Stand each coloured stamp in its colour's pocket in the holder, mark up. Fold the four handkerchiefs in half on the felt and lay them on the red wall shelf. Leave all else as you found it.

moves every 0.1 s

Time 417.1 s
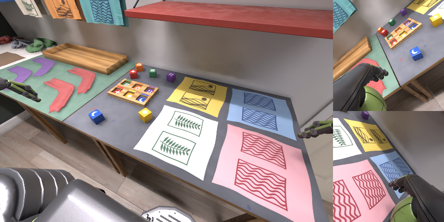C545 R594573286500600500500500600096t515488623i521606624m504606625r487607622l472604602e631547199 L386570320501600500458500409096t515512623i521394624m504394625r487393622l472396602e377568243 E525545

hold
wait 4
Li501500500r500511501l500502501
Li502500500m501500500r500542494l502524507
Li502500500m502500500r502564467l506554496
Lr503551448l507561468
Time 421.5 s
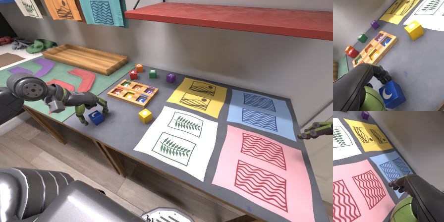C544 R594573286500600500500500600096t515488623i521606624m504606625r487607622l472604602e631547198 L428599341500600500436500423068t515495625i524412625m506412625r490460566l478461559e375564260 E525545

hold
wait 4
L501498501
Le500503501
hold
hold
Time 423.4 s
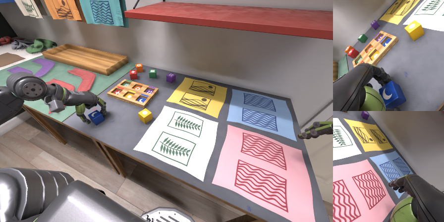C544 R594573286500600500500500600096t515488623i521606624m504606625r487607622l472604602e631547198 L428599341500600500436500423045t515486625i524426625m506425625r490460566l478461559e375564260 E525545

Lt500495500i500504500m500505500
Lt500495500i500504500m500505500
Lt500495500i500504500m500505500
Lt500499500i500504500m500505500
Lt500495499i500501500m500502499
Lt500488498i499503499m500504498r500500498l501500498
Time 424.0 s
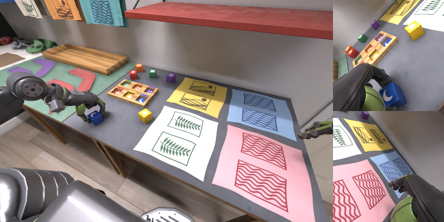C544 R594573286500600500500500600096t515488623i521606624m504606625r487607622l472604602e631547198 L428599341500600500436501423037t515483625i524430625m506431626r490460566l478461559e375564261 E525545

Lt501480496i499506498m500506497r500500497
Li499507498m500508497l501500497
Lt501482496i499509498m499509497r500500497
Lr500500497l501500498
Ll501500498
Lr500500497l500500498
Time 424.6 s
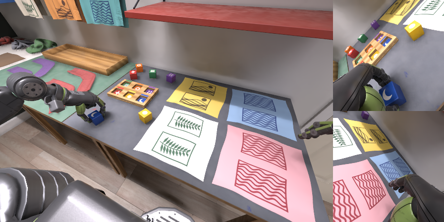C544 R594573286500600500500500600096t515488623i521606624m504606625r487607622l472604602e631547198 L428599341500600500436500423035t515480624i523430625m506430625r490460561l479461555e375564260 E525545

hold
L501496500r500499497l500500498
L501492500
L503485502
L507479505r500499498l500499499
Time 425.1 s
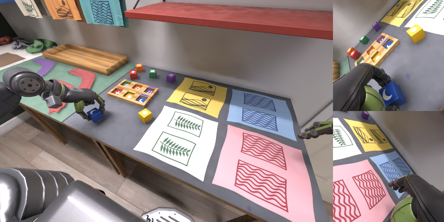C544 R594573286500600500500500600096t515488623i521606624m504606625r487607622l472604602e631547199 L429594341500600500436501423035t515480624i523430625m506430625r490459558l479461553e375563262 E525545

L513477510499499501500
L519479514499498501500
L525486518500497500500r499499499l500499499
L530493522500495500500
L532497524500494500500
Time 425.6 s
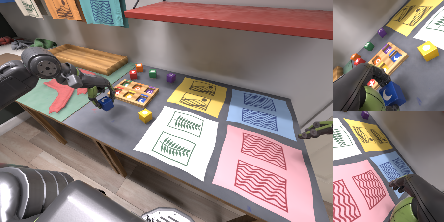C544 R594573286500600500500500600096t515488623i521606624m504606625r487607622l472604602e631547198 L441587351500600499441499419035t515480624i523430625m506430625r490458556l478459551e376558277 E525545

L534499524501493500500
L534499524501493500500
L534499524500493500500
L533499523500493500500
L532500523501494500500
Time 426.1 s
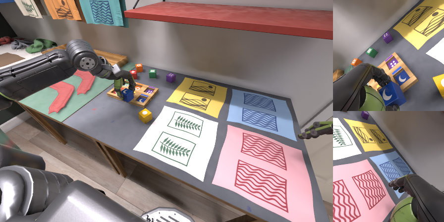C544 R594573286500600500500500600096t515488623i521606624m504606625r487607622l472604602e631547198 L457587363499600499451499413035t515480624i523430625m506430625r490458556l478459551e385551299 E525545

L529502521501495499500e521489528
L526504518501496499500
L519507513501497500500
L512511508
L507508504
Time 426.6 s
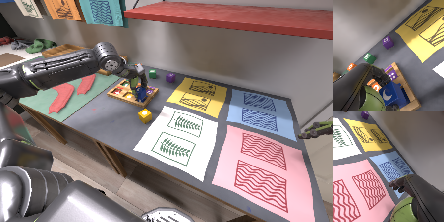C545 R594573286500600500500500600096t515488623i521606624m504606625r487607622l472604602e630547198 L469591372499600500457499410035t515480624i523430625m506430625r490458556l478459551e394548310 E525545

L503505502
L502502501
hold
hold
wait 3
L499498498
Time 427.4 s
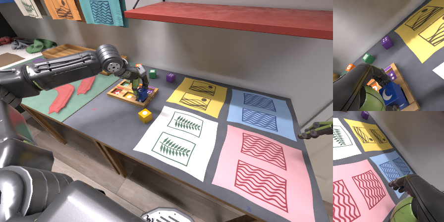C545 R594573286500600500500500600096t515488623i521606624m504606625r487607622l472604602e630547198 L470592372500600500457500410035t515480624i523430625m506430625r490458556l478459551e395548311 E525545

hold
hold
hold
L499500500
L499501500500499500500
L498502500
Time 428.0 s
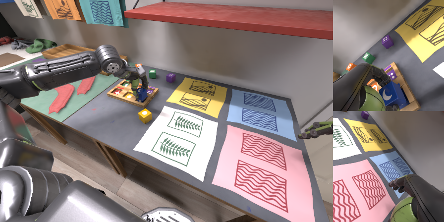C544 R594573286500600500500500600096t515488623i521606624m504606625r487607622l472604602e630547198 L470593372500600500458500409035t515480624i523430625m506430625r490458556l478459551e395548311 E525545

L499502500
L499503500500500499500
L500504499
L500504499
L500504499
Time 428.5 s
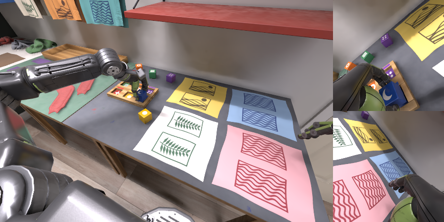C544 R594573286500600500500500600096t515488623i521606624m504606625r487607622l472604602e630547198 L469595372501600500458500409035t515480624i523430625m506430625r490458556l478459551e394549311 E525545

L500504500
L500504500
L500504500t500483496r500499500
L500504499
L500502499
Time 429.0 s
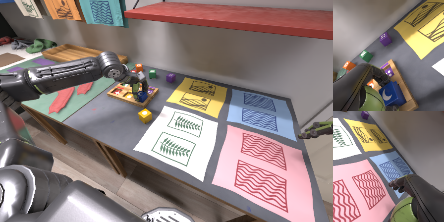C544 R594573286500600500500500600096t515488623i521606624m504606625r487607622l472604602e630547198 L469597373501600500458501409035t515480624i523430625m506430625r490457556l478459551e394549311 E525545

L500499500
L500499500
hold
L500499499
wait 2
Lt501485497i500507498m500508498
Lt500494499i500503499m500503499
Lt500501500i500499500m500499500
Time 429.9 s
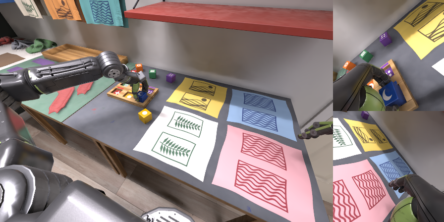C544 R594573286500600500500500600096t515488623i521606624m504606625r487607622l472604602e630547198 L469597373500600500458500409036t515480624i524430625m506430625r490457556l478459551e394549311 E525545

Lt500503500i500497500m500497500
Lt500504500i500495500m500495500
Lt500509500i500489500m500489500r500500503l500501501
Lt500506500r500501504l501502505
Lm500494500r500503505
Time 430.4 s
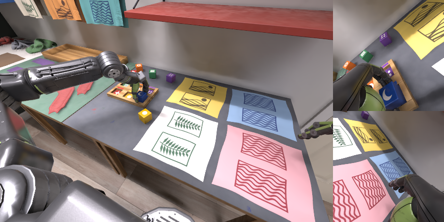C544 R594573286500600500500500600096t515488623i521606624m504606625r487607622l472604602e630547198 L469597372500600500458500409054t514489624i523420625m506419625r490458558l478460553e394549311 E525545

Lr500502505
Lt501500500r500500504l500500502
Lr500499503l500500502
Lr500500502
Lr500500502l500500502
hold
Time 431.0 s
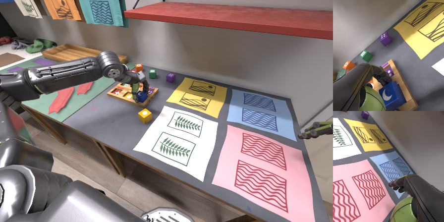C544 R594573286500600500500500600096t515488623i521606624m504606625r487607622l472604602e630547198 L469597373500600500458500409056t515489624i523418625m506418625r490459565l478461559e394549311 E525545

Lr500500501
Lr500501501l501500501
L500496499
L500492499t500501500i500499500m500499500
L500484498500500501500
L501478495t500503500i500497500m500496500
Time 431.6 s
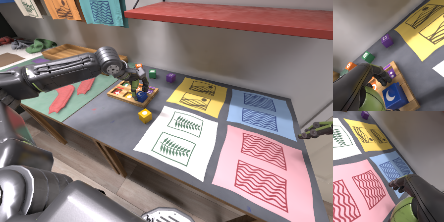C545 R594573286500600500500500600096t515488623i521606624m504606625r487607622l472604602e630547198 L470592372500600500458500409058t515490624i523417625m506417625r490460566l479461560e394549311 E525545

L504478488500502500500t500504500i500495500m500495500
L506482479500504500500t500503500i500497500m500497500
L507489471500508500500t500503500i500497500m500497500
L508495467500512500500
L510500465500514500500t500502500
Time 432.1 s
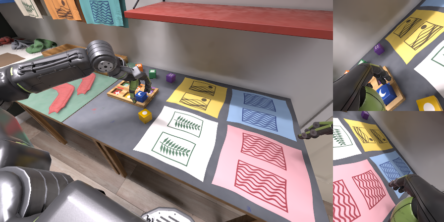C544 R594573286500600500500500600096t515488623i521606624m504606625r487607622l472604602e630547198 L473586358500600501445500416067t515494624i523412625m506412625r490460566l479461560e392548308 E525545

L510502465500515500500
L509505467499513500500
L507507472499509500500
L506507480499505500500
L503506488500502500500
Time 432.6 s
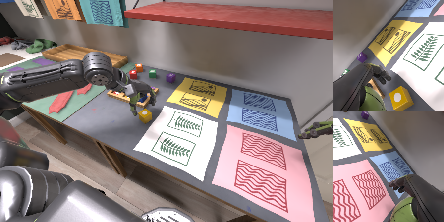C544 R594573286500600500500500600096t515488623i521606624m504606625r487607622l472604602e630547198 L478589344500600500431500427068t515495624i523412625m506412625r490460566l479461560e389550304 E525545

L501503495
hold
L501500500
hold
hold
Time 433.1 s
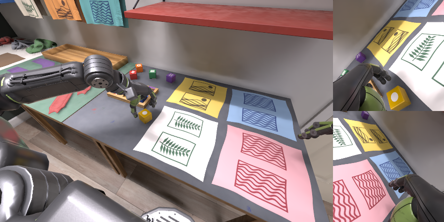C544 R594573286500600500500500600096t515488623i521606624m504606625r487607622l472604602e630547198 L478590343500600500431500427068t515495624i523412625m506412625r490460566l479461560e389550304 E525545

L499502500
L499507501
L499513501499501500500
L499518501
L500517501
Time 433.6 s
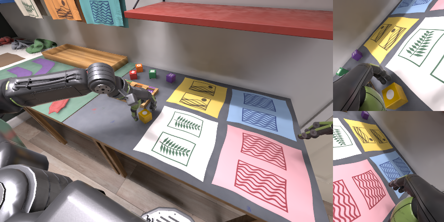C544 R594573286500600500500500600096t515488623i521606624m504606625r487607622l472604602e630547198 L477597343499600499431499428068t515495624i523412625m506412625r490460566l479461560e388551304 E525545

L500512500
L500506499
hold
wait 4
L501500501
hold
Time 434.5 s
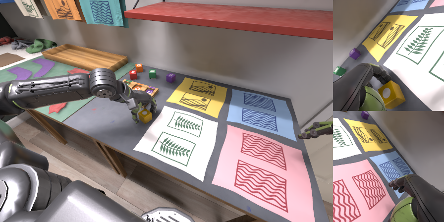C544 R594573286500600500500500600096t515488623i521606624m504606625r487607622l472604602e630547198 L478599344500600499431499428068t515495624i523412625m506412625r490460566l479461560e388552304 E525545

hold
hold
Lt500494500i500507500m500505500
hold
Lt500494500m500505500
Lt500495500i500506500m500505500
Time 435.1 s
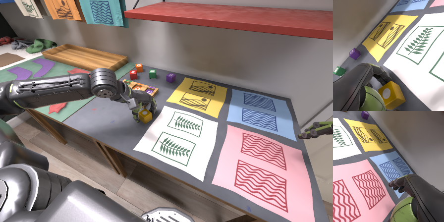C544 R594573286500600500500500600096t515488623i521606624m504606625r487607622l472604602e630547198 L478599344500600499431499428057t515489624i523418625m506416625r490460566l479461560e389552304 E525545

Lt500496500m500505500
Lt500496500i500505500m500505500
Lt500496500i500505500m500505500
Lt500496500m500505500
Lt500496500i500504500m500505500
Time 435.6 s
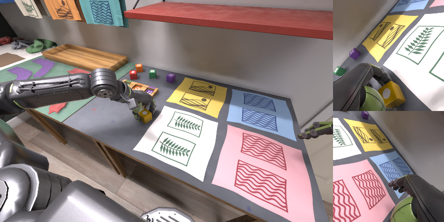C544 R594573286500600500500500600096t515488623i521606624m504606625r487607622l472604602e630547198 L478599344500600499431499428043t515483624i523426625m506424625r490460566l479461560e389551304 E525545

Lt500496500i500504500m500505500
Lt500496500i500504500m500505500
Lt500501500i500499500m500505500
Lt500498500i500500501m500501500
Lt501491499i500503500m500503499r500500498l500500499
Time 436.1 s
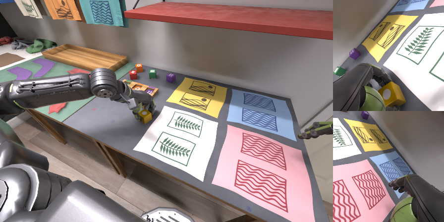C544 R594573286500600500500500600096t515488623i521606624m504606625r487607622l472604602e630547198 L478599344500600499431499428038t515482624i524428625m506429626r490460566l479461560e389552304 E525545

Lt501483497i499507499m500505498r500500497l500500497
Lt501482496i499508498m500507497
Lt501482496i499510498m500510497r500500497l501500497
Lr500500497l501499498
Lr500500497l501499498
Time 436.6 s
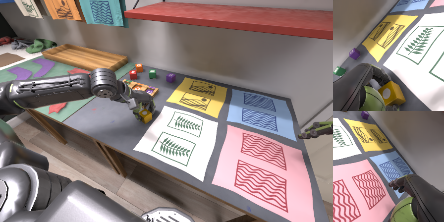C544 R594573286500600500500500600096t515488623i521606624m504606625r487607622l472604602e630547198 L478599344500600499431499428035t515479624i524429626m506429625r490460562l479461556e389551304 E525545

Lr500500497l500500498
hold
L500498500t501482496r500499497l500500498
L500494500
L499489501
L497482503501500499500r500499498l500499498
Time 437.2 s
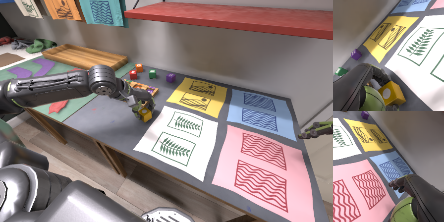C544 R594573286500600500500500600096t515488623i521606624m504606625r487607622l472604602e630547198 L477596344500600500431499428035t515479624i524429626m506429625r490459558l479460553e389551304 E525545

L494477508501499499500
L490476514500498500500
L486480521500496500500r499499499l500499499
L482488527500493500500
L479494531500491500500
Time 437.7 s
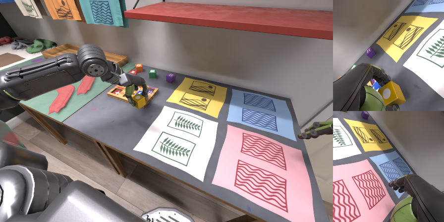C544 R594573286500600500500500600096t515488623i521606624m504606625r487607622l472604602e630547198 L470587355501600500437500423035t515479624i524429626m506429625r490458556l478458551e388550303 E525545

L477498534500490500500
L477499534500489500500
L477499534500489501500
L478500533501489501500e503496503
L481503529501491500500
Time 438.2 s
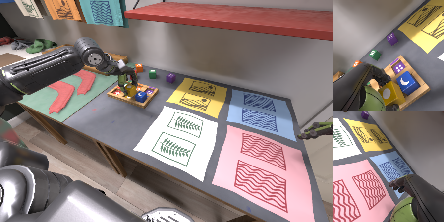C545 R594573286500600500500500600096t515488623i521606624m504606625r487607622l472604602e630547198 L458587372500600500452500412035t515479624i524429626m506429625r490458556l478458551e389550304 E525545

L485505523501494500500
L489510516500497500500
L493511510500498500500
L496508506
L498504503
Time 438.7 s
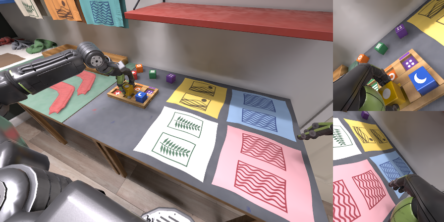C545 R594574286500600500500500600096t515488623i521606624m504606625r487607622l472604602e630547198 L453593380500600500458500409035t515479624i524429626m506429625r490458556l478458551e390551305 E525545

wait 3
L500499499
hold
hold
L500499499
hold
hold
L501499499
hold
L501500498
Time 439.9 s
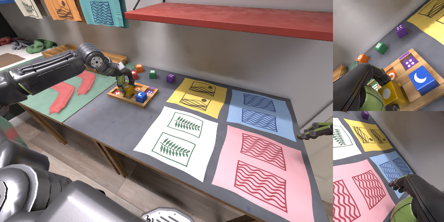C544 R594574286500600500500500600096t515488623i521606624m504606625r487607622l472604602e630547198 L453593380500600500458500409035t515479624i524429626m506429625r490458556l478458551e389551305 E525545

L501502498
L501504499
L501504499
L500504499
L500504499
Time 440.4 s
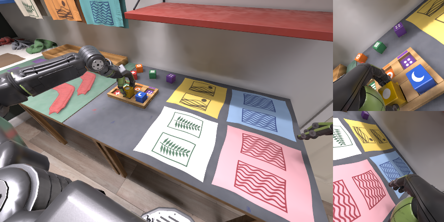C545 R594574286500600500500500600096t515488623i521606624m504606625r487607622l472604602e630547198 L453596380500600500458500409035t515479624i524429626m506429625r490458556l478458551e389551304 E525545

L500504499
L500504500
L500504500
L501503499
L501503499
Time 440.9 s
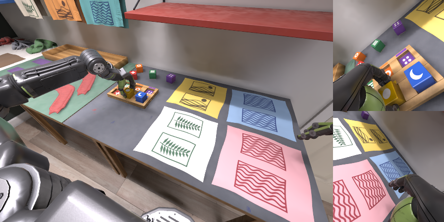C545 R594574286500600500500500600096t515488623i521606624m504606625r487607622l472604602e630547198 L453598380500600500458500409035t515479624i524429626m506429625r490458556l478458551e389552304 E525545

hold
L500499500
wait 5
Lt501484496i499508498m499508497r500499500
Lt500493499i500503499m500504499
Lt500501500i500499500m500499500r500501500
L500499499t500502500i500497500m500497500r500501500
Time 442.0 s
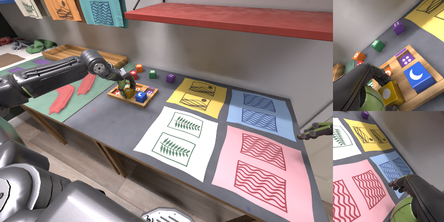C544 R594574286500600500500500600096t515488623i521606624m504606625r487607622l472604602e630547198 L453598380500600500458500409038t515481624i524428626m506428625r490458556l478458550e389552305 E525545

Lt500504500i500495500m500495500
Lt500510500i500488500m500489500r500500503l500500502
Lt500508500i500491500m500491500r500501503l500501503
Lt500504500r500501507l501502506
Ll500501504
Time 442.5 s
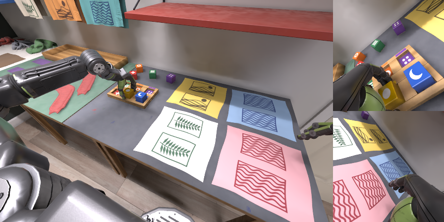C544 R594574286500600500500500600096t515488623i521606624m504606625r487607622l472604602e630547198 L453598380500600500458500409057t515489624i524418626m506418625r490460561l478460555e389552304 E525545

hold
Lr500500502l500500502
Lr500500502
Lr500500502
Lr500500502l501500501
Ll501500501
hold
L501496500l500501501
L501492500
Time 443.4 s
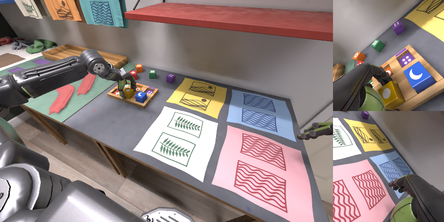C544 R594574286500600500500500600096t515488623i521606624m504606625r487607622l472604602e630547198 L453598380500600500458500409056t515489624i524417626m506417625r490460566l479460559e389552305 E525545

L500486499
L500481499500500501500
L500481500
L500486500
L500492499
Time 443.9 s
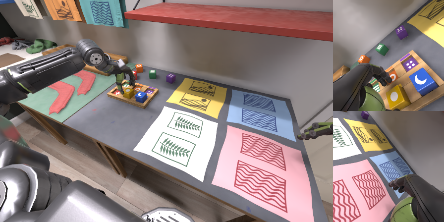C544 R594574286500600500500500600096t515488623i521606624m504606625r487607622l472604602e630547198 L453590380500600500458500409056t515489624i524417626m506417625r490460566l478461559e390551305 E525545

hold
hold
L500499500
B505504500
B516512500
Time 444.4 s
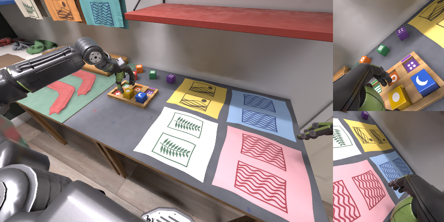C544 R594574286500600501500499600096t515488623i521606624m504606625r487607622l472604602e630548198 L453589380499600500458500409056t515489624i524417626m506417625r490460566l478461559e390551306 E525545

B528521500
B536527501
B536527501
B529522501
B516512500
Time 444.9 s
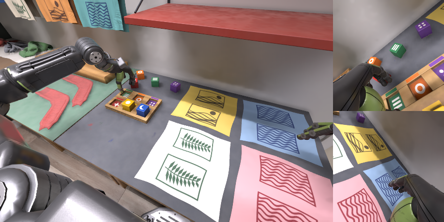C545 R594574285500600499500501600096t515488623i521606624m504606625r487607622l472604602e631547196 L453590379500600499458499409056t515489624i524417626m506417625r490460566l478461559e390550303 E525545

hold
hold
hold
hold
hold
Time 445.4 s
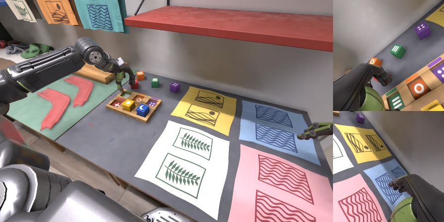C544 R594574286500600500500500600096t515488623i521606624m504606625r487607622l472604602e630548198 L453589380500600500458500409056t515489624i524417626m506417625r490460566l478461559e390550306 E525545

hold
hold
hold
L501499502500498500500t500501500
L501499506500496500500t500503500i500498500m500498500
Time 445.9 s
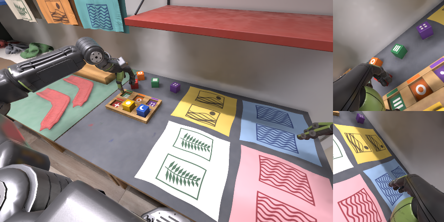C544 R594574286500600500500500600096t515488623i521606624m504606625r487607622l472604602e631547198 L453589381500600500460500408057t515489624i524417626m506417625r490460566l478461559e390550306 E525545

L502500511500492500500
L502500516500489500500t500504500i500496500m500496500
L502500520500487500500
L503500521501485500500t500503500i500496500m500496500
L503501520501485500500i500498500m500498500
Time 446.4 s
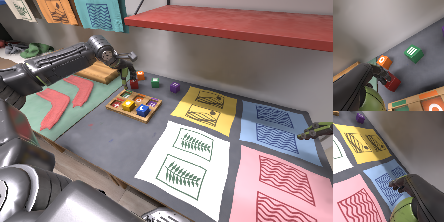C545 R594574286500600500500500600096t515488623i521606624m504606625r487607622l472604602e630547198 L454590390500600500482500402066t515494624i524412626m506412625r490460566l478461559e396550312 E525545

L503501520501486500500
L503501519500486500500
L503501519500486500500
L502501518501486500500
L502500516501487500500
